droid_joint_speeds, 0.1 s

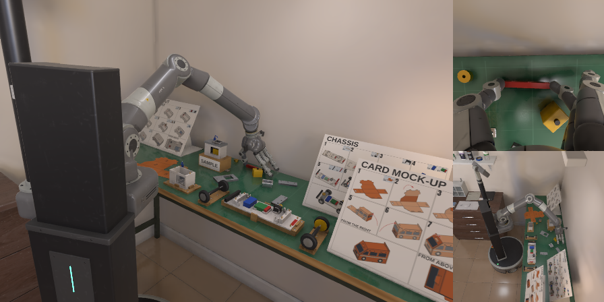R joints 5 56 -43 83 41 50 40, 670 -384 24, 26 -15 -95, -49 -87 1, 90, tips 0 -60 176, 30 108 170, 0 54 178, -30 112 167. Torso joints 691. Base. Camera -641 -450 539, 93 15 -33, 19 -98 7

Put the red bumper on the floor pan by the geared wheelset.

[-0.03, -0.06, -0.05, -0.01, -0.09, 0.09, 0.03, 0.50, 0.000, -0.020, 0.000, 0.000, 0.000, 0.000, 0.000, 0.028, 0.006, 0.000, 0.000, 0.000, 0.000, 0.000, 0.000, 0.00]
